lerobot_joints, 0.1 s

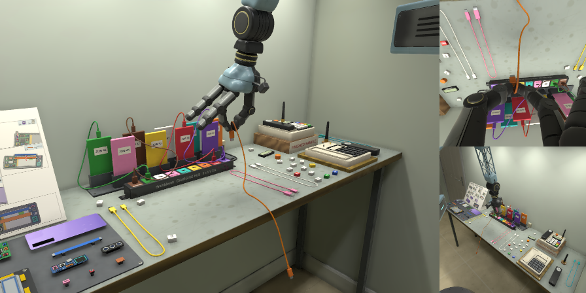R joints -47 48 -2 113 13 7 -84, 514 470 1022, 15 16 -98, -47 88 7, 1, tips 0 -11 176, 30 126 156, 0 13 179, -30 129 153. Torso joints 769. Base. Camera -398 589 1231, 95 -9 -29, -9 -100 0
{"j1.pos": -47.4, "j2.pos": 47.8, "j3.pos": -1.8, "j4.pos": 112.8, "j5.pos": 12.7, "j6.pos": 7.0, "j7.pos": -84.0, "grip.pos": 0, "thumb_x.pos": 0.0, "thumb_y.pos": -11.0, "thumb_z.pos": 175.7, "index_x.pos": 30.3, "index_y.pos": 126.1, "index_z.pos": 155.5, "middle_x.pos": 0.0, "middle_y.pos": 13.0, "middle_z.pos": 178.8, "ring_x.pos": -30.3, "ring_y.pos": 128.6, "ring_z.pos": 153.2, "t1.pos": 769.0, "forward.pos": 0.0, "left.pos": 0.0, "turn_left.pos": 0.0}

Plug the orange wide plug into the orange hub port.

{"j1.pos": -45.3, "j2.pos": 55.2, "j3.pos": -0.5, "j4.pos": 106.0, "j5.pos": 12.1, "j6.pos": 3.0, "j7.pos": -83.8, "grip.pos": 0, "thumb_x.pos": 0.0, "thumb_y.pos": -5.3, "thumb_z.pos": 173.7, "index_x.pos": 30.3, "index_y.pos": 126.8, "index_z.pos": 154.9, "middle_x.pos": 0.0, "middle_y.pos": 3.9, "middle_z.pos": 175.7, "ring_x.pos": -30.3, "ring_y.pos": 128.3, "ring_z.pos": 153.5, "t1.pos": 769.1, "forward.pos": 0.0, "left.pos": 0.0, "turn_left.pos": 0.0}
